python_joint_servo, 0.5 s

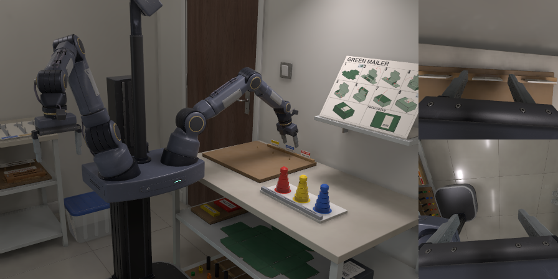R joints 33 -10 3 102 -17 78 -28, 281 -428 327, 0 0 -100, 0 -100 0, 110. L joints 79 41 -19 63 20 36 -12, 67 839 81, 0 37 -93, 100 -2 0, 74. Torso joints 539. Base. Camera 1526 -768 754, -77 56 -30, 59 81 1
right.servo_j([0.570, -0.173, 0.045, 1.779, -0.299, 1.365, -0.488])
right.gripper.move(0.110)
left.servo_j([1.386, 0.715, -0.330, 1.104, 0.357, 0.632, -0.214])
left.gripper.move(0.074)
torso.move(0.539)
base.move(0.000, 0.000, 0.000)

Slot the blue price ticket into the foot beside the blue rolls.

left.servo_j([1.387, 0.768, -0.327, 1.106, 0.372, 0.573, -0.192])
left.gripper.move(0.051)
